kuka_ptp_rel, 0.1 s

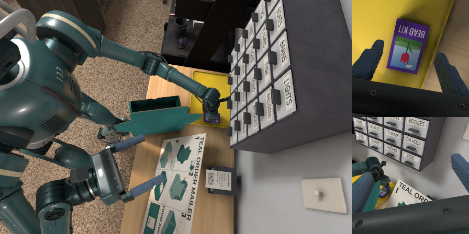R joints 50 37 -19 139 -129 67 7, 440 -86 459, 74 67 -7, 65 -67 36, 110. L joints 53 21 -38 61 -149 83 35, 647 266 59, 32 10 -94, 27 -96 -1, 73. Torso joints 331. Base. Camera 477 -143 917, -1 36 -93, 95 29 10

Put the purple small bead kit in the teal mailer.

R: PTP_REL {A1 0.21, A2 -0.07, A3 -0.07, A4 -0.14, A5 0.05, A6 0.09, A7 0.01}
L: PTP_REL {A1 1.67, A2 -0.14, A3 -2.46, A4 -4.40, A5 2.07, A6 -3.32, A7 -1.49}
SET_torso({t1 -0.8})
